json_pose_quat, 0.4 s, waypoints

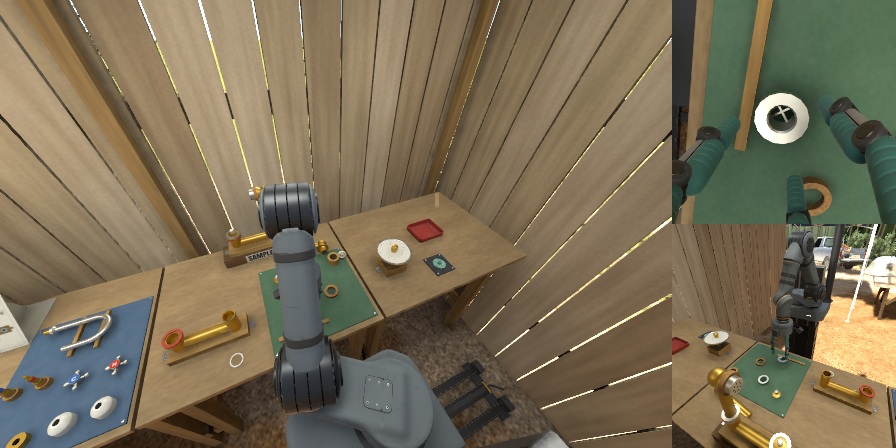R 426 54 77, 1 0 -100, 59 81 0, 78. Base. Camera 17 134 812, 69 -31 -66, -41 -91 0
{"arm": {"position": [0.426, 0.054, 0.077], "rotation": [0.004, 0.309, 0.951, 0.001], "gripper": 0.078}, "base": [0.000, 0.000, 0.000]}

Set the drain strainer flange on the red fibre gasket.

{"arm": {"position": [0.423, 0.057, 0.036], "rotation": [0.003, 0.309, 0.951, 0.000]}}
